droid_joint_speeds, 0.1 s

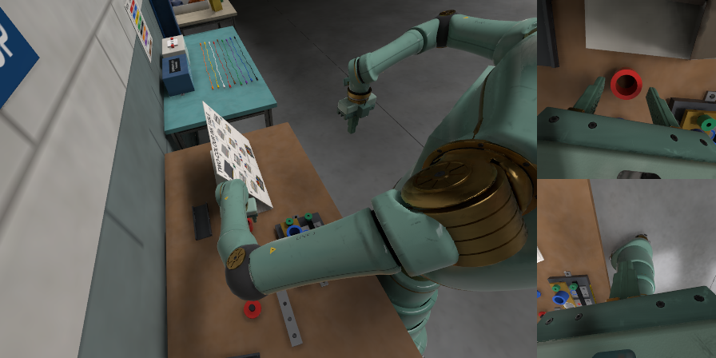R joints 80 41 -94 116 108 -101 127, 376 -156 233, 0 0 -100, -35 -94 0, 0. L joints 50 43 -74 76 84 -70 16, 488 288 61, 15 -11 -98, -60 -80 0, 66. Torso joints 511. Base. Camera 56 500 806, 51 -41 -76, -71 -70 -10

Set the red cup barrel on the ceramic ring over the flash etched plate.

[0.00, 0.00, 0.00, 0.00, 0.00, 0.00, 0.00, 1.00, -0.09, -0.15, 0.01, -0.29, -0.08, 0.17, -0.18, 0.40, 0.000, 0.000, 0.000, 0.00]
